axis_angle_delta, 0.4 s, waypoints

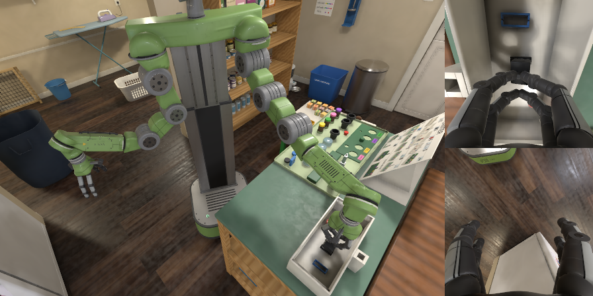R 188 -584 106, 0 0 -100, 100 -10 0, 126, tips 18 -74 147, 18 74 147, -18 74 147, -18 -74 147. L 673 325 57, 0 0 -100, -85 -52 0, 3, tips 18 9 144, 18 -10 147, -18 -4 146, -18 6 146. Base. Camera 919 -89 853, -72 11 -69, 22 97 -8

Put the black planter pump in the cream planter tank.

right position: 0.1 0.0 0.0; rotation: 0.01 0.33 0.94 0.6; middle: 0.0 0.0 0.0; ring: 0.0 0.0 0.0
left position: -0.2 -0.1 -0.2; rotation: 0.25 0.97 0.05 0.4; gripper: 0.0; thumb: 0.0 -1.3 -0.6; index: 0.0 2.7 -1.5; middle: 0.0 2.4 -1.5; ring: 0.0 -2.4 -1.4
base: 0.0 0.0 0.0
